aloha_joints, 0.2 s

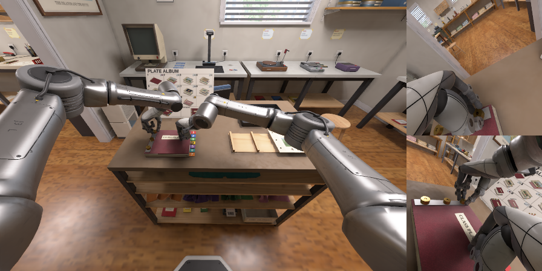R joints 74 31 -66 86 -118 50 -145, 636 110 43, 0 18 -98, 77 63 12, 0, tips 22 48 87, 18 53 135, 7 47 80, -11 44 72. L joints 93 43 -100 86 90 -102 161, 694 260 55, 0 0 -100, 22 -98 0, 13, tips 16 -35 134, 26 -64 136, 7 -64 137, -11 -46 61. Torso joints 691. Base. Head 0 42. Camera 138 0 516, 74 0 -67, 0 -100 0
[1.616, 0.751, -1.742, 1.501, 1.570, -1.775, 2.811, 0.13, 0.016, -0.035, 0.134, 0.026, -0.064, 0.136, 0.007, -0.064, 0.137, -0.011, -0.046, 0.061, 1.283, 0.543, -1.148, 1.498, -2.060, 0.879, -2.526, 0.00, 0.022, 0.048, 0.087, 0.018, 0.053, 0.135, 0.007, 0.047, 0.080, -0.011, 0.044, 0.072, 0.691, 0.000, 0.000, 0.000, 0.001, 0.732]

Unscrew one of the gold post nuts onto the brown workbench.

[1.634, 0.840, -1.795, 1.704, 1.360, -1.636, 2.569, 0.13, 0.016, -0.034, 0.134, 0.025, -0.064, 0.136, 0.007, -0.063, 0.136, -0.011, -0.046, 0.060, 1.277, 0.537, -1.155, 1.485, -2.061, 0.876, -2.532, 0.00, 0.022, 0.048, 0.087, 0.016, 0.067, 0.138, 0.006, 0.047, 0.080, -0.011, 0.043, 0.072, 0.690, 0.000, 0.000, 0.000, 0.003, 0.733]
